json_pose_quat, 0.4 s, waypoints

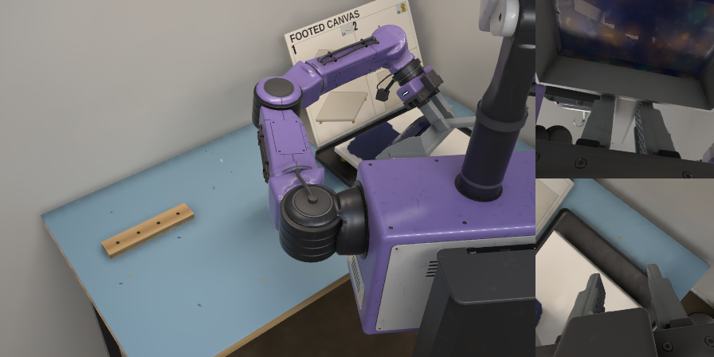R 569 -294 170, 54 0 -84, -17 -98 -11, 48. L 449 -113 198, -55 -56 -61, 71 -70 1, 25. Base. Camera -577 367 1005, 74 -6 -68, -9 -100 -1
{"right": {"position": [0.569, -0.294, 0.170], "rotation": [0.027, -0.954, 0.096, -0.282], "gripper": 0.048}, "left": {"position": [0.449, -0.113, 0.198], "rotation": [0.172, 0.829, 0.345, -0.404], "gripper": 0.025}, "base": [0.000, 0.000, 0.000]}

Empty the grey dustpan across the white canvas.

{"right": {"position": [0.569, -0.294, 0.171]}, "left": {"position": [0.438, -0.116, 0.206], "rotation": [0.183, 0.815, 0.339, -0.433], "gripper": 0.000}}
